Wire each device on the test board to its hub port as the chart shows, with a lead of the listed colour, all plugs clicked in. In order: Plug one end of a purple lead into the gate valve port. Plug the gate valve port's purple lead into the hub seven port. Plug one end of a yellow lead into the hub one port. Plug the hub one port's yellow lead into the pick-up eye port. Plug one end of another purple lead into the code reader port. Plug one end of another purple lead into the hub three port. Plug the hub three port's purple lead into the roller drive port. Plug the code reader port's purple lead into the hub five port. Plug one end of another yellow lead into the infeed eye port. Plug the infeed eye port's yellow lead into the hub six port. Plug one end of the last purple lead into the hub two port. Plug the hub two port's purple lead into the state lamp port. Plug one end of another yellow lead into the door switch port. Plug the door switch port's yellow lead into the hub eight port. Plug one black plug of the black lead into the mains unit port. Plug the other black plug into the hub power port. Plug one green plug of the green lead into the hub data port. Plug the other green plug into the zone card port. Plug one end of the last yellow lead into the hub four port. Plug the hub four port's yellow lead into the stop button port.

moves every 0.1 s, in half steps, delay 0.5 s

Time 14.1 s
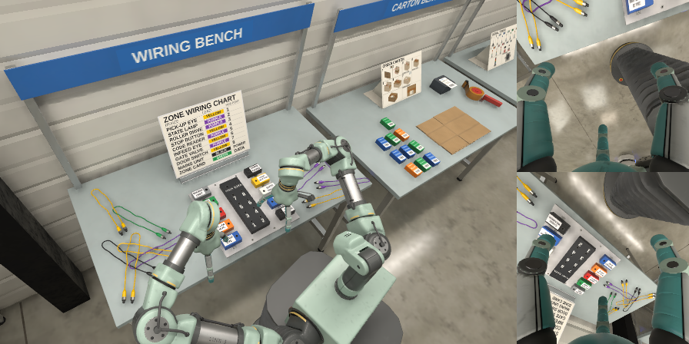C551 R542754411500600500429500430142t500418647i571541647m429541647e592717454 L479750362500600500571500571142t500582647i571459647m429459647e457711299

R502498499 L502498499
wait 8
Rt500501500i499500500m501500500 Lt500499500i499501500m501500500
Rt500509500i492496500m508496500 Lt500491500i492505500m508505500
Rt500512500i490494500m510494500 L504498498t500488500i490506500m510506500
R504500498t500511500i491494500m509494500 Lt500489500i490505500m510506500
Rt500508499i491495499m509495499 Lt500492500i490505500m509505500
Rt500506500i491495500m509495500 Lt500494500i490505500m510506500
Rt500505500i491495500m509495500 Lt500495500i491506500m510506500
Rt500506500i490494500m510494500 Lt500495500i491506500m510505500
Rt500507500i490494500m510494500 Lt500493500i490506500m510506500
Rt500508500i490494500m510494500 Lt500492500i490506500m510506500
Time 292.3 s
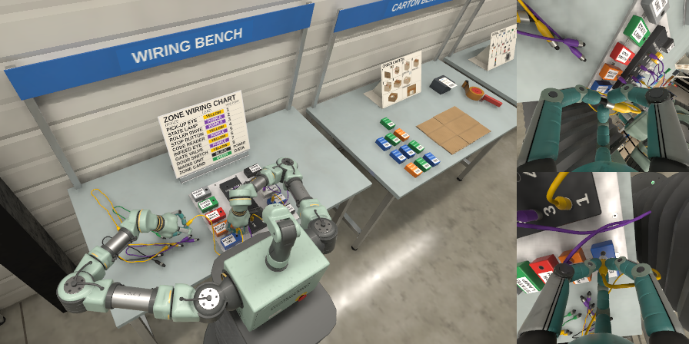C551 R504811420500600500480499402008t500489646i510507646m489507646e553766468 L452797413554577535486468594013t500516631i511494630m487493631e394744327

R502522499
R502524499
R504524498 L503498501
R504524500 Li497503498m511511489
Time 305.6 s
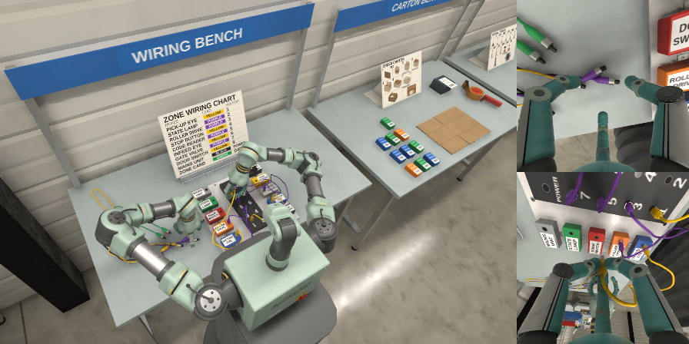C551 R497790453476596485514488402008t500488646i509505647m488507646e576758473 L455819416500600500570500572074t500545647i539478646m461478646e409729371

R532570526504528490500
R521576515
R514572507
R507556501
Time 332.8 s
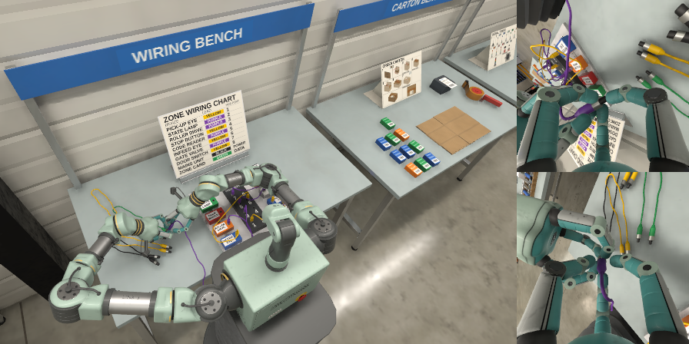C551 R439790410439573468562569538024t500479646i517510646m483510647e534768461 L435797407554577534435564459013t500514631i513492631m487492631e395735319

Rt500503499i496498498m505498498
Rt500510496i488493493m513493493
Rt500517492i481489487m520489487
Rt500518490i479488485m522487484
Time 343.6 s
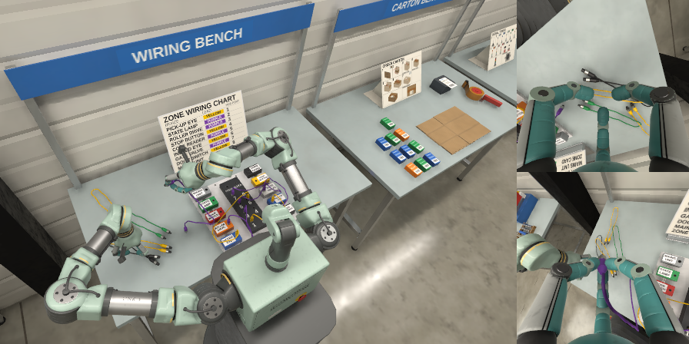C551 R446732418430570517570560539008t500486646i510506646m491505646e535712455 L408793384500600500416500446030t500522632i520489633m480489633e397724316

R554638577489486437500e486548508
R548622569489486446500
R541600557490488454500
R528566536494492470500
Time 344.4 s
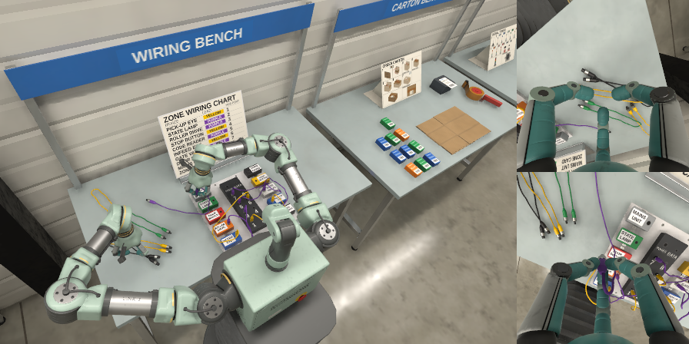C551 R462776442486599503587510548008t500486646i510506646m491505646e537726462 L408793384500600500416500446030t500522632i520489633m480489633e397724316

hold
hold
hold
hold
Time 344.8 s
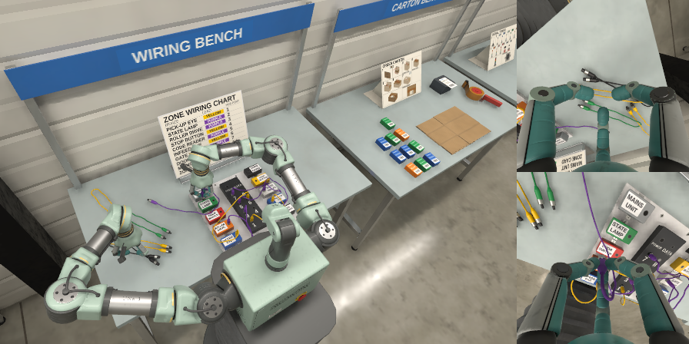C551 R466785447500600500586500551008t500486646i510506646m491505646e535729461 L408793384500600500416500446030t500522632i520489633m480489633e397724315

L502496499
hold
hold
hold
R508498499500508500500
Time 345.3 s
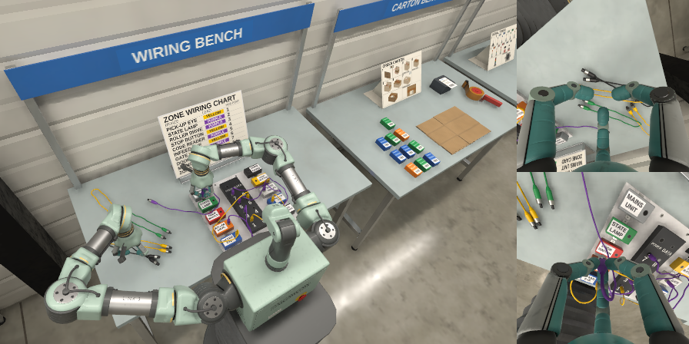C551 R466785447500600500586500551008t500486646i510506646m491505646e535729461 L408793384500600500416500446030t500522632i520489633m480489633e397724316

R515498500500518500500
R534500499500546500500
R556502499500576500500
R575504497500604500500
R585506497500620500500
R592506497500630500500e568546533
R594508496500634500500e571550531
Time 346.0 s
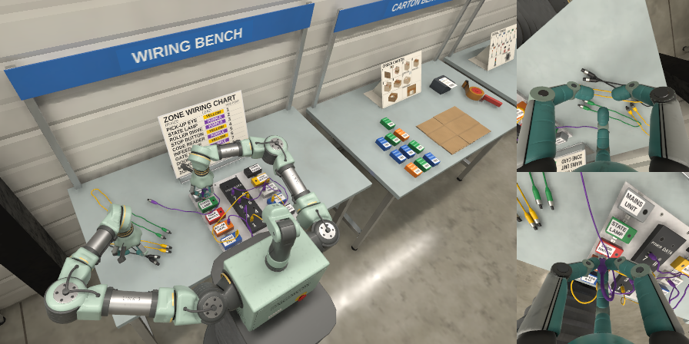C551 R466785447500600500587500549008t500486646i510506646m491505646e536729462 L408793384500600500416500446030t500522632i520489633m480489633e397724316

R594508496500636500500
R594508496500636500500
R594506496500638500500
R594506496500638500500
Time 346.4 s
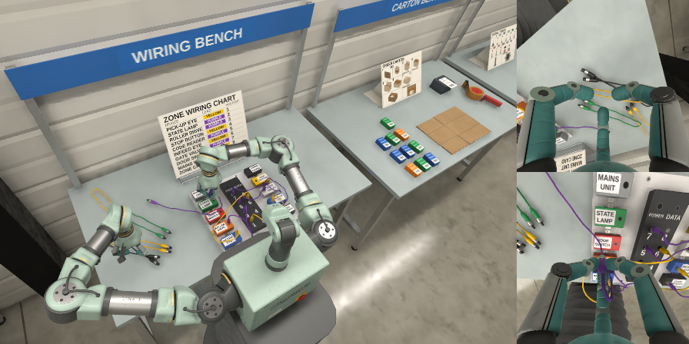C551 R477786447500600500600500497008t500486646i510506646m491505646e546733467 L408793384500600500416500446030t500522632i520489633m480489633e397724316

R594506498500638500500
R594508498499636498500
R594508498497636499500
R594508496497636499500
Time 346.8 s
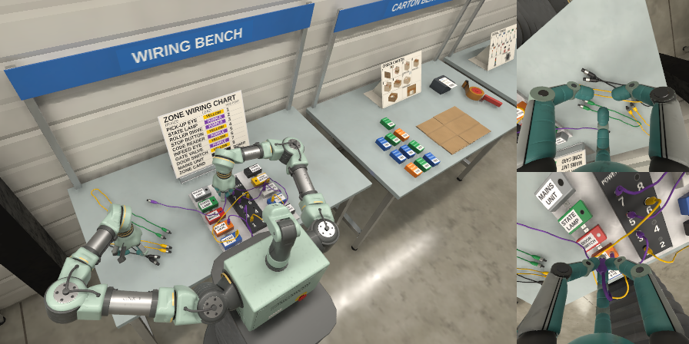C551 R491787447499600500574501432008t500486646i510506646m491505646e558740471 L408793384500600500416500446030t500522632i520489633m480489633e397724315

R594508496500636500500
R594510496500634500500e576536496
R587516496500622500500e578526494
R579526498499606498500e579526493
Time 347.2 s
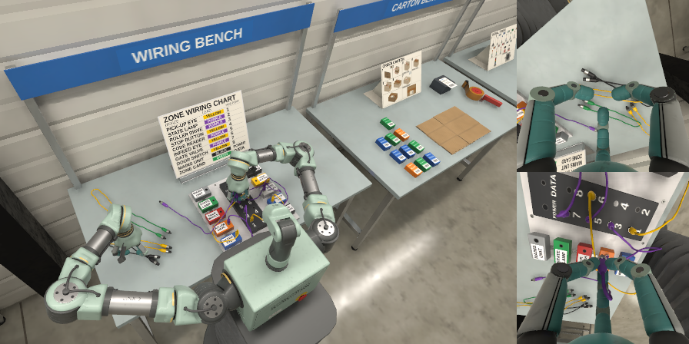C551 R503788446500600501519501402008t500486646i510506646m491505646e566745473 L408793384500600500416500446030t500522632i520489633m480489633e397724315

R564544497499574498500
R549564499499546498500
R533576497
R523578499
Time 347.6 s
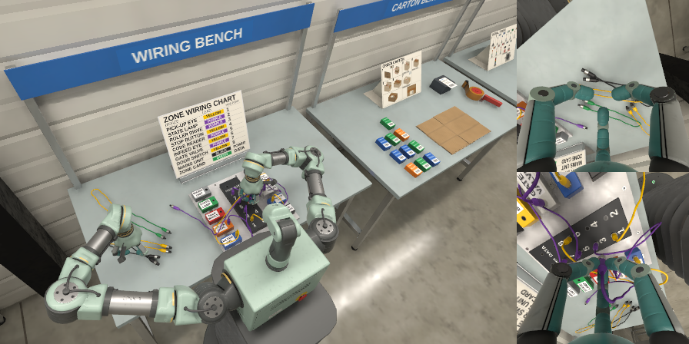C551 R519790446500600500443500418008t500486646i510506646m491505646e582754473 L408793384500600500416500446030t500522632i520489633m480489633e397724315

R514564496
R508546499
R504524498
hold
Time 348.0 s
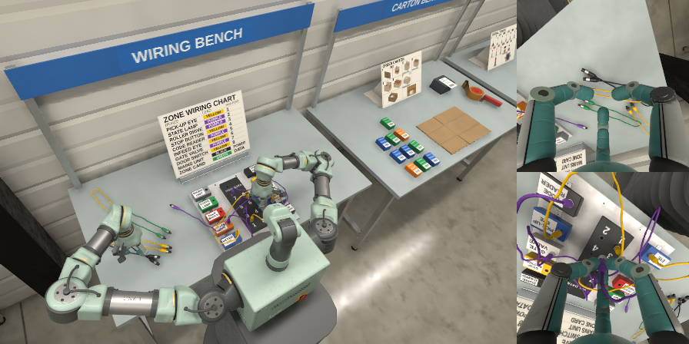C551 R529797446500600500415500447008t500486646i510506646m491505646e591760471 L408793384500600500416500446030t500522632i520489633m480489633e397724316

hold
R501500497
hold
hold
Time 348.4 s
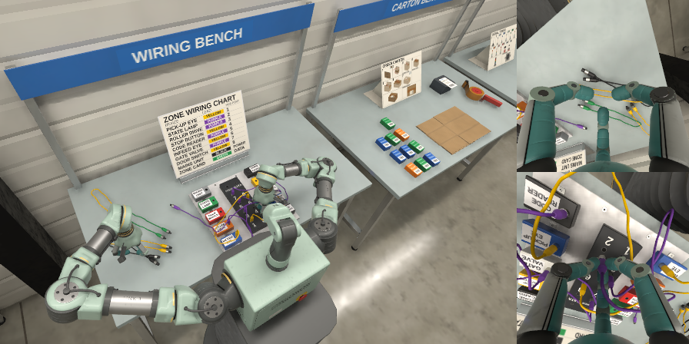C551 R531807446501600500414501449008t500486646i510506646m491505646e594764470 L408793384500600499416500446030t500522632i520489633m480489633e397724316

hold
hold
hold
L505498507500502500500
L509500522500508500500
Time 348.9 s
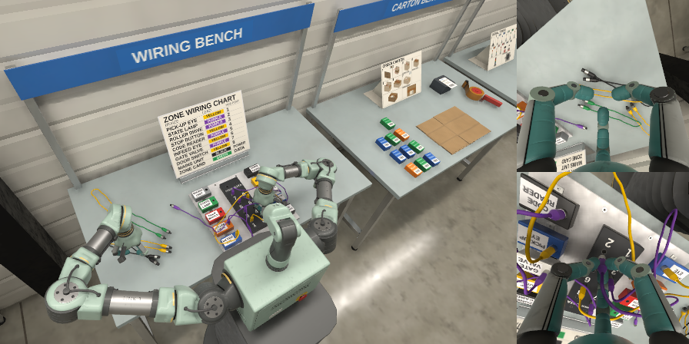C551 R531808446501600500414501449008t500486646i510506646m491505646e594765470 L408793384500600500416500446030t500522632i520489633m480489633e397724316

L519504557500520500500
L530508594500532500500
L542512628500542500500
L549514651500550500500
L554516662502554499500
L556516665503556501500
L556518665503556501500
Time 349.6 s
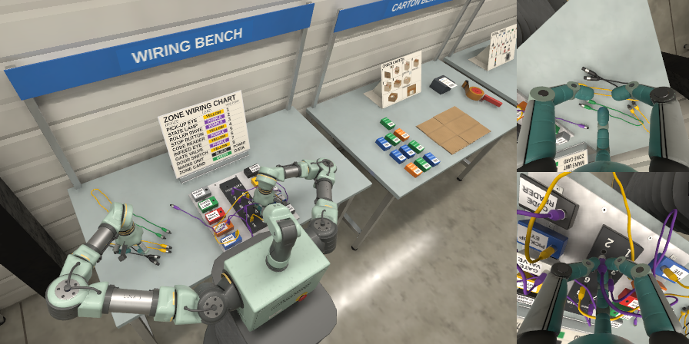C551 R530808446501600500414501449008t500486646i510506646m491505646e594766470 L409794387500600499414500449030t500522632i520489633m480489633e397723319

L556516665503556501500
L555520663502556499500
L554524662502556499500
L549544649502556499500
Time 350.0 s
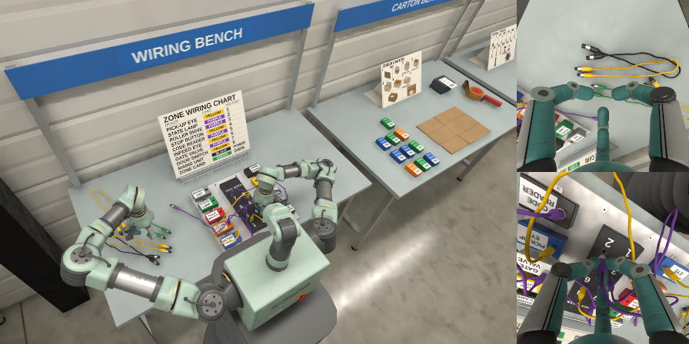C551 R530809446501600500414501449008t500486646i510506646m491505646e594765470 L416796411500600499403500475030t500522632i520489633m480489633e401721348

L544564633503556501500
L535586611503554501500
L528594588503548501500
L518580560503536501500
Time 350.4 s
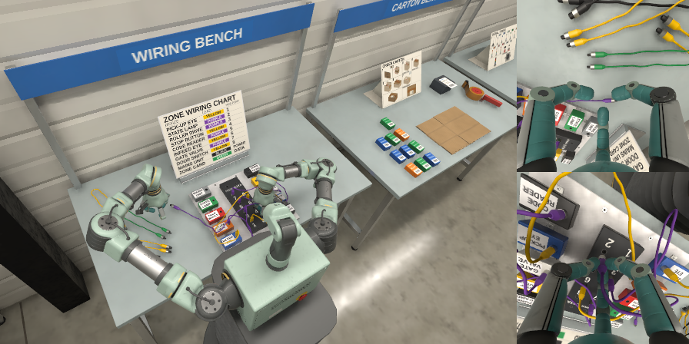C551 R531809446501600500414501449008t500486646i510506646m491505646e594765470 L423799434500600499400500500030t500522632i520489633m480489633e409723367

L509556533503522501500
L504528514503512501500
hold
hold
